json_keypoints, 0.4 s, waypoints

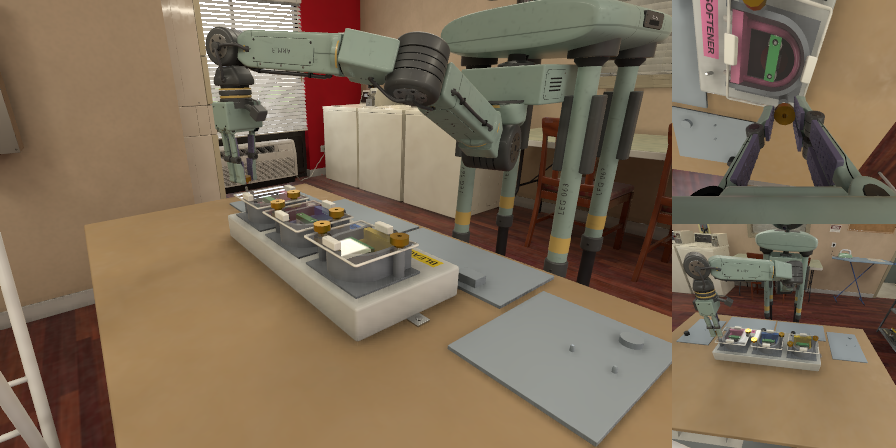R 742 -260 139, 0 0 -100, 99 16 0, 24. Base. Camera 1073 500 309, -56 -75 -34, -79 61 -3
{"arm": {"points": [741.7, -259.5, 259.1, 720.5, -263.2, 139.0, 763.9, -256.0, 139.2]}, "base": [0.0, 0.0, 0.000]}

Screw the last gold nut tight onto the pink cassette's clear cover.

{"arm": {"points": [740.9, -261.0, 252.9, 723.5, -263.5, 133.0, 757.5, -257.8, 132.9]}}
